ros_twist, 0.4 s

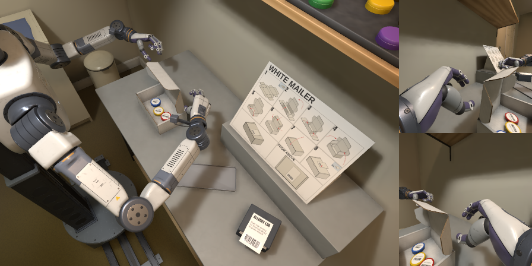R 565 -185 206, 11 80 -59, 79 29 54, 45, tips 15 17 125, 24 76 125, 6 77 125, -10 40 66, -21 39 59. L 587 152 207, 2 -81 -59, -75 38 -54, 45, tips 15 -17 124, 24 -77 126, 7 -76 125, -10 -40 66, -22 -39 59. Base. Camera 192 -782 997, 33 46 -82, 82 -57 0

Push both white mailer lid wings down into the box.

right_twist: {linear: {x: -0.013, y: 0.072, z: -0.003}, angular: {x: 0.00, y: 0.00, z: 0.02}}
right_gripper: {position: 0.045}
right_thumb: {thumb_x: 0.000, thumb_y: 0.000, thumb_z: 0.000}
right_index: {index_x: 0.000, index_y: 0.000, index_z: 0.000}
right_middle: {middle_x: 0.000, middle_y: 0.000, middle_z: 0.000}
right_ring: {ring_x: 0.000, ring_y: 0.000, ring_z: 0.000}
right_little: {little_x: 0.000, little_y: 0.000, little_z: 0.000}
left_twist: {linear: {x: -0.028, y: -0.067, z: -0.002}, angular: {x: 0.00, y: 0.00, z: 0.00}}
left_gripper: {position: 0.044}
left_thumb: {thumb_x: 0.000, thumb_y: 0.000, thumb_z: 0.000}
left_index: {index_x: 0.000, index_y: 0.000, index_z: 0.000}
left_middle: {middle_x: 0.000, middle_y: 0.000, middle_z: 0.000}
left_ring: {ring_x: 0.000, ring_y: 0.000, ring_z: 0.000}
left_little: {little_x: 0.000, little_y: 0.000, little_z: 0.000}
cmd_vel: {linear: {x: 0.000, y: 0.000}, angular: {z: 0.000}}
